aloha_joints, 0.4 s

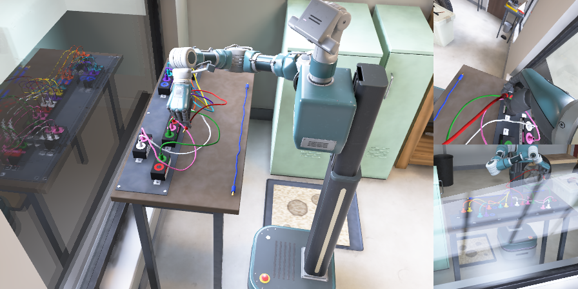R joints 69 32 -54 102 97 -84 -13, 464 22 211, -18 2 -98, 13 99 0, 0, tips 4 41 121, 19 57 125, 7 45 63, -10 43 56, -22 42 51. Torso joints 696. Base. Camera 196 1061 1120, 12 -72 -69, -99 -16 0
[1.209, 0.554, -0.948, 1.784, 1.691, -1.467, -0.235, 0.00, 0.004, 0.041, 0.121, 0.019, 0.057, 0.125, 0.007, 0.045, 0.063, -0.010, 0.043, 0.056, -0.022, 0.042, 0.051, 0.696, 0.000, 0.000, 0.000]

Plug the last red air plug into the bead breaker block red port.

[1.223, 0.474, -0.972, 1.591, 1.623, -1.346, 0.091, 0.00, 0.018, 0.059, 0.114, 0.020, 0.037, 0.115, 0.007, 0.045, 0.063, -0.011, 0.042, 0.056, -0.021, 0.041, 0.051, 0.696, 0.000, 0.000, 0.000]
